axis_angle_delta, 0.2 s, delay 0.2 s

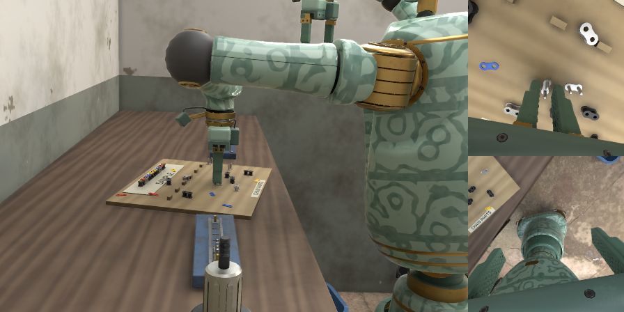R 394 -118 1171, 0 0 -100, 0 -100 0, 110. L 469 178 881, 0 0 -100, 62 -78 0, 16. Camera -229 1091 1205, 57 -79 -23, -81 -59 5

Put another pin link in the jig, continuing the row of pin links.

right position: 0.0 0.0 0.0
left position: 0.0 0.0 -0.1; gripper: 0.0
